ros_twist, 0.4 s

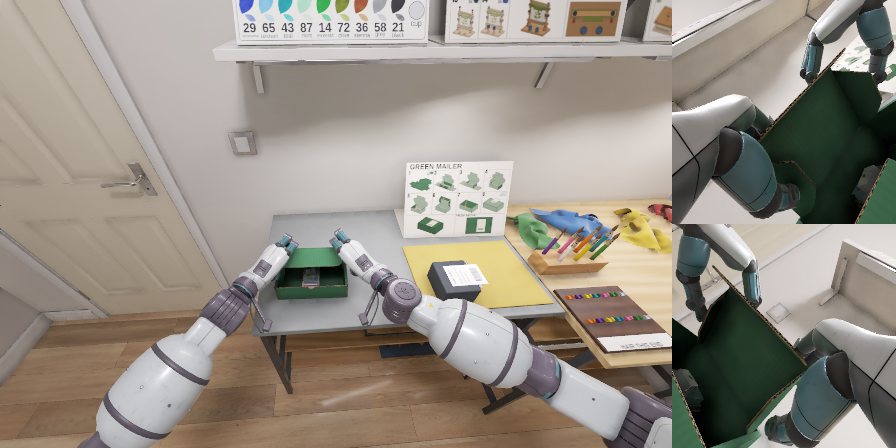R 659 -69 939, 79 17 -59, 43 52 73, 58, tips 21 19 153, 30 97 155, 6 97 155. L 661 110 937, 78 -18 -59, -43 53 -73, 36, tips 21 -30 153, 30 -90 154, 6 -84 154. Base. Camera 148 -6 1524, 74 -6 -67, -8 -100 0

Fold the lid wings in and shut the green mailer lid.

right_twist: {linear: {x: -0.031, y: 0.003, z: -0.032}, angular: {x: 0.00, y: 0.44, z: 0.00}}
right_gripper: {position: 0.062}
right_thumb: {thumb_x: 0.000, thumb_y: 0.000, thumb_z: 0.000}
right_index: {index_x: 0.000, index_y: 0.000, index_z: 0.000}
right_middle: {middle_x: 0.000, middle_y: 0.000, middle_z: 0.000}
left_twist: {linear: {x: -0.032, y: 0.016, z: -0.030}, angular: {x: 0.01, y: 0.43, z: 0.01}}
left_gripper: {position: 0.060}
left_thumb: {thumb_x: 0.000, thumb_y: 0.037, thumb_z: 0.000}
left_index: {index_x: 0.000, index_y: -0.037, index_z: 0.001}
left_middle: {middle_x: 0.000, middle_y: -0.034, middle_z: 0.000}
cmd_vel: {linear: {x: 0.000, y: 0.000}, angular: {z: 0.000}}
